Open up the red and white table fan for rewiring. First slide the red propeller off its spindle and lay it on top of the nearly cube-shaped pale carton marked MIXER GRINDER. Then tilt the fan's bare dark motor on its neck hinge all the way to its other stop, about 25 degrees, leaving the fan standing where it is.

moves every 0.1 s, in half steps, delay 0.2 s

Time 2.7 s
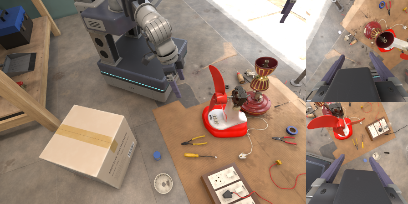C555 R519626358534594493481500402080e489567384 L657630464500600500456500410080e634567475

R581464553497478466500
R574462550498478469500
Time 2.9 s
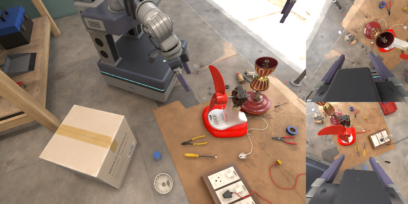C555 R528623363545589495489500401080e489567389 L657630464500600500456500410080e634567475

R564464545499480473500
R551470536500484477500
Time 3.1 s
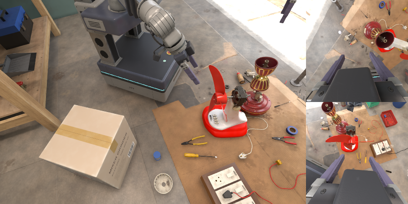C555 R535620368554584498496500400080e490567392 L657630464500600500456500410080e634567475

R533476524502490485500
R521484515501494489500
